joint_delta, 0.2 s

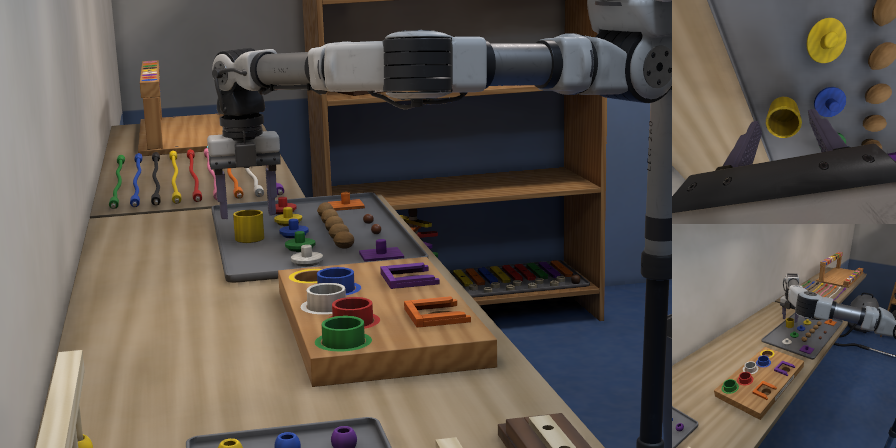R joints -21 96 96 80 84 86 32, 808 -186 55, 0 1 -100, -100 0 0, 66. Torso joints 671. Base. Camera 920 1574 481, -14 -96 -25, -99 15 -5

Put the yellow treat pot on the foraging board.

R500492507499506492501500 B500500500
